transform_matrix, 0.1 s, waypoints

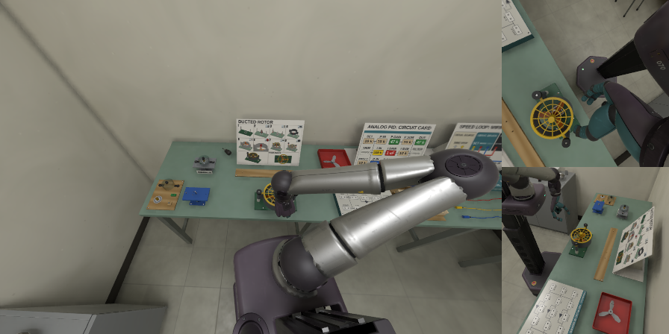R 316 -52 232, 61 0 -79, -76 -26 -59, 53, tips 14 13 125, 24 80 126, 6 80 125, -10 40 66, -22 39 60. Base. Head -10 52. Camera 15 139 897, 61 -11 -79, -17 -99 0
matrix: 0.208 -0.761 0.615 0.316 -0.965 -0.263 0.001 -0.052 0.161 -0.593 -0.789 0.232; gripper: 0.053; thumb: 0.014 0.013 0.125; index: 0.024 0.080 0.126; middle: 0.006 0.080 0.125; ring: -0.010 0.040 0.066; little: -0.022 0.039 0.060
base: 0.000 0.000 0.000
head: -0.173 0.907

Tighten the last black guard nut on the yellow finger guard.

matrix: 0.207 -0.761 0.615 0.316 -0.965 -0.262 0.000 -0.053 0.161 -0.593 -0.789 0.231; thumb: 0.014 0.013 0.124; index: 0.024 0.081 0.126; middle: 0.006 0.081 0.125; ring: -0.010 0.041 0.066; little: -0.021 0.039 0.058
base: 0.000 0.000 0.001
head: -0.161 0.894
